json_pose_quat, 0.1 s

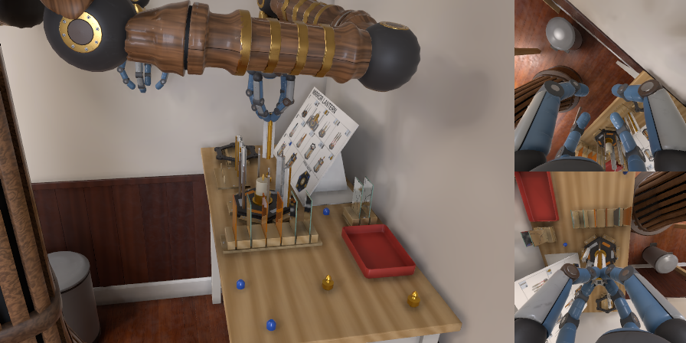R 574 -48 326, 1 0 -100, -26 97 0, 17, tips 0 -13 177, 10 1 177, 1 24 178, -27 -1 178. L 465 490 300, 1 0 -100, 57 82 0, 66, tips 0 43 179, 42 0 179, 0 -42 179, -42 0 179. Camera -123 -893 694, 55 71 -44, 80 -60 3
{"right": {"position": [0.574, -0.048, 0.326], "rotation": [0.003, -0.131, 0.991, 0.002], "gripper": 0.017, "thumb": [0.000, -0.013, 0.177], "index": [0.010, 0.001, 0.177], "middle": [0.001, 0.024, 0.178], "ring": [-0.027, -0.001, 0.178]}, "left": {"position": [0.465, 0.490, 0.300], "rotation": [0.004, 0.299, 0.954, -0.001], "gripper": 0.066, "thumb": [0.000, 0.043, 0.179], "index": [0.042, 0.000, 0.179], "middle": [0.000, -0.042, 0.179], "ring": [-0.042, 0.000, 0.179]}}

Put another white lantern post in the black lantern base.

{"right": {"position": [0.572, -0.059, 0.312], "rotation": [-0.002, -0.154, 0.988, -0.001], "gripper": 0.002, "thumb": [0.000, 0.002, 0.168], "index": [-0.013, 0.000, 0.162], "middle": [-0.005, 0.000, 0.164], "ring": [-0.001, 0.002, 0.163]}, "left": {"position": [0.465, 0.491, 0.300], "rotation": [0.003, 0.299, 0.954, -0.001], "index": [0.043, 0.000, 0.179], "middle": [0.000, -0.043, 0.179], "ring": [-0.043, 0.000, 0.179]}}
